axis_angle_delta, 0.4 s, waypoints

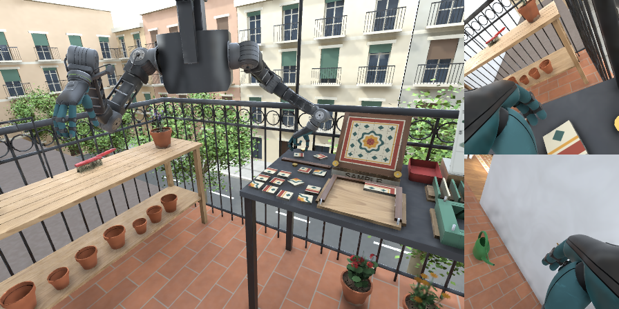R 556 -243 375, 0 0 -100, 100 0 0, 96, tips 15 -12 123, 21 106 124, 4 106 125, -13 107 122. L -81 525 52, 1 0 -100, 18 98 0, 61, tips 15 -9 124, 24 -85 125, 6 -85 125, -10 -40 66. Base. Camera 1209 273 533, -93 -10 -36, -8 99 -6

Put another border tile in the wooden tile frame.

right position: 0.0 0.0 0.0
left position: -0.7 0.2 -0.7; rotation: -0.05 0.16 -0.99 2.0; gripper: 6.2; thumb: 0.0 0.0 0.0; index: 0.0 0.0 0.0; middle: 0.0 0.0 0.0; ring: 0.0 0.0 0.0
base: 0.0 0.0 0.0
